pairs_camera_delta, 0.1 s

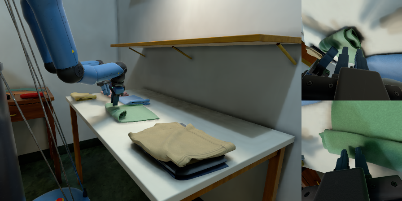R -214 9 1143, -23 79 56, 51 59 -63, 17. L -283 -49 1259, 34 87 -36, 47 17 86, 17. Base. Camera 350, 0 -97 -25

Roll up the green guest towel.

R: position x=+3 y=-9 z=-5 rotation rx=-0.5 ry=-0.5 rz=-0.9 | L: position x=+2 y=-6 z=+0 rotation rx=+5.5 ry=+8.5 rz=-2.5 grip=+3 | base forward=+0 left=+0 turn_left=+0.0
